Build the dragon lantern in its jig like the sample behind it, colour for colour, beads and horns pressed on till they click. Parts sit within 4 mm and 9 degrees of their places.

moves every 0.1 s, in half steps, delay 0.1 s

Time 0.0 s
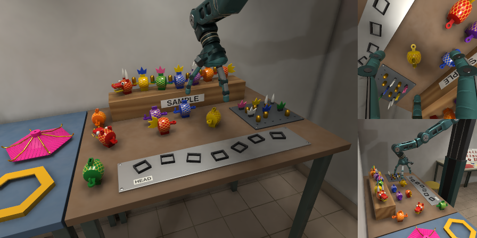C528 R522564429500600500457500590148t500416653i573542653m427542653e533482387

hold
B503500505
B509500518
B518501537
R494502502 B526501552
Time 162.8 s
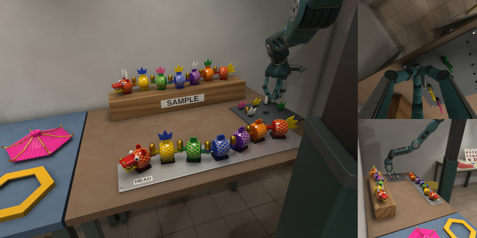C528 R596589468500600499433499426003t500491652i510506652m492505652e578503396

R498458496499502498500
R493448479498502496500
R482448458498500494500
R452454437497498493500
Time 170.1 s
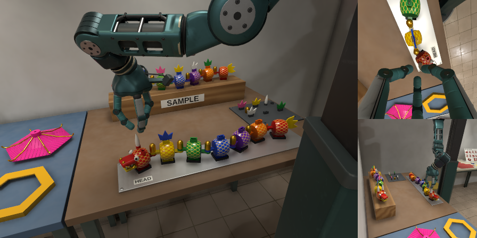C528 R466565377500600496444497417021t500481653i516509653m484509652e520502353

R587496579499504498500
R595502582499504498500
R600506580499504498500
R599508578
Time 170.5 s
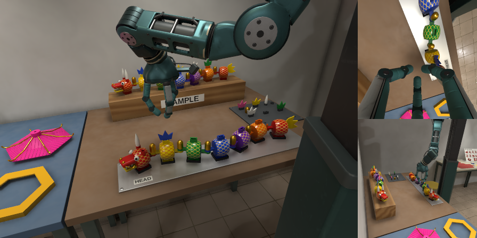C528 R485565394501600495441497419021t500481653i516509653m484509652e534509358

R599512578502504499500
R601514577501504497500
R600512575501504497500
R600512573
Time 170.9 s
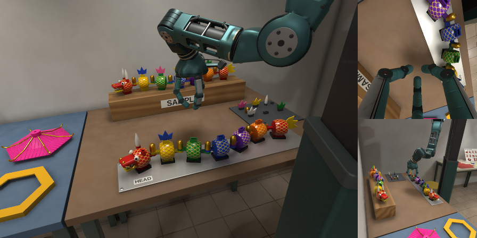C528 R507567410502600495439497421021t500481653i516509653m484509652e547514361

R602512575502504499500
R604512574504504498500
R603512572
R602512573504502498500
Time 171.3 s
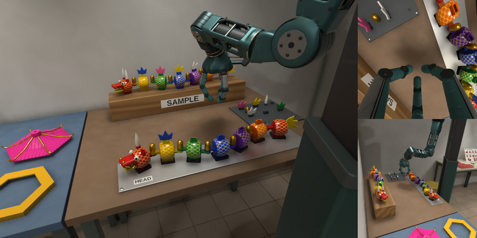C528 R529570426502600495437498422021t500481653i516509653m484509652e557516363

R602512573504504498500
R603512572
R603512572502502499500
R603512572504504500500
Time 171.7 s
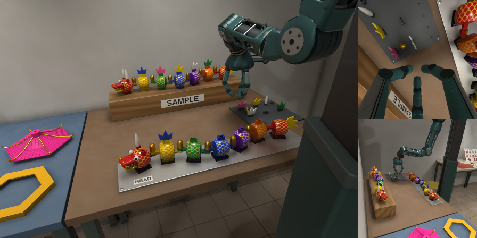C528 R552572441502600496435498424021t500481653i516509653m484509652e562516367

R603514570
R604516569504502500500
R602520568
R593524563503502501500
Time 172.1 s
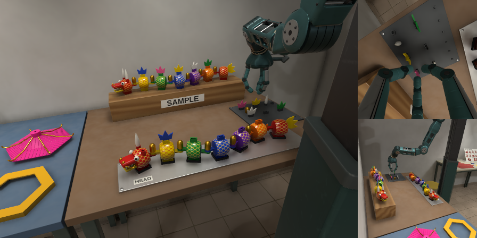C528 R574576456501600498434499425021t500481653i516509653m484509652e567513377

R569524547503502501500
R547520530503502501500
R521512515503500501500
hold
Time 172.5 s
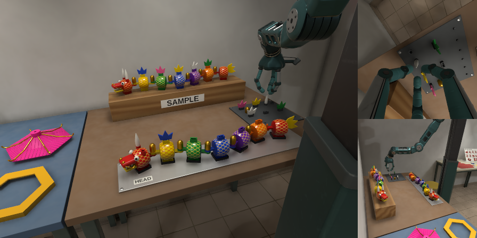C528 R588580465500600499433499426022t500481653i516509653m484509652e573508388

hold
hold
R500500500
hold
hold
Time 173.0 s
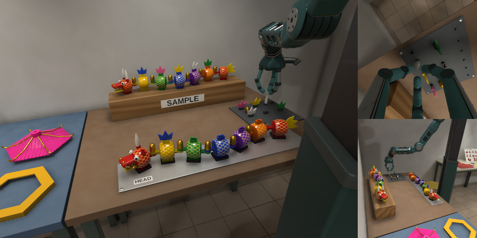C528 R588580465500600500433500426022t500481653i516509653m484509652e573508388

hold
R499520498
R499540498
R500542500
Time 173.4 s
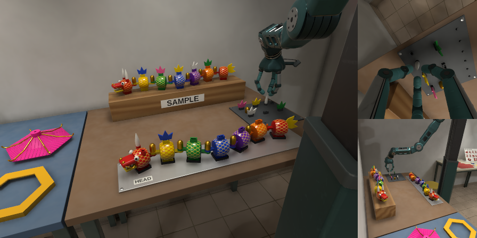C528 R588583465500600499433500426022t500481653i516509653m484509652e573507388

R499530503
R500516500
hold
hold
